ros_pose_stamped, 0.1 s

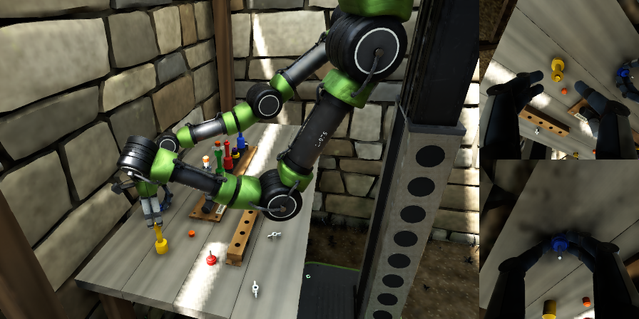R 676 162 817, 0 0 -100, -71 -70 0, 22, tips 0 -21 146, 12 19 147, -12 19 147. L 572 329 932, 0 0 -100, 57 -82 0, 47, tips 0 33 145, 12 -32 146, -12 -31 146. Base. Camera 133 889 1476, 27 -83 -50, -96 -28 -5
right_pose: {position: {x: 0.6755, y: 0.1622, z: 0.8173}, orientation: {x: -0.923, y: 0.385, z: -0.001, w: 0.001}}
right_gripper: {position: 0.0224}
right_thumb: {thumb_x: 0.0000, thumb_y: -0.0208, thumb_z: 0.1459}
right_index: {index_x: 0.0115, index_y: 0.0186, index_z: 0.1469}
right_middle: {middle_x: -0.0115, middle_y: 0.0188, middle_z: 0.1469}
left_pose: {position: {x: 0.5717, y: 0.3287, z: 0.9319}, orientation: {x: 0.955, y: 0.296, z: 0.000, w: 0.001}}
left_gripper: {position: 0.0474}
left_thumb: {thumb_x: 0.0000, thumb_y: 0.0327, thumb_z: 0.1450}
left_index: {index_x: 0.0115, index_y: -0.0320, index_z: 0.1463}
left_middle: {middle_x: -0.0115, middle_y: -0.0315, middle_z: 0.1462}
base: {forward: 0.0000, left: 0.0000, turn_left: 0.000}

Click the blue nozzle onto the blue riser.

right_pose: {position: {x: 0.6752, y: 0.1618, z: 0.8162}, orientation: {x: -0.923, y: 0.385, z: 0.000, w: 0.000}}
right_gripper: {position: 0.0057}
right_thumb: {thumb_x: 0.0000, thumb_y: -0.0074, thumb_z: 0.1399}
right_index: {index_x: 0.0115, index_y: 0.0091, index_z: 0.1429}
right_middle: {middle_x: -0.0115, middle_y: 0.0093, middle_z: 0.1429}
left_pose: {position: {x: 0.5718, y: 0.3287, z: 0.9318}, orientation: {x: 0.955, y: 0.296, z: 0.000, w: 0.000}}
left_gripper: {position: 0.0480}
left_thumb: {thumb_x: 0.0000, thumb_y: 0.0332, thumb_z: 0.1448}
left_index: {index_x: 0.0115, index_y: -0.0326, index_z: 0.1462}
left_middle: {middle_x: -0.0115, middle_y: -0.0316, middle_z: 0.1462}
base: {forward: -0.0001, left: 0.0001, turn_left: 0.000}
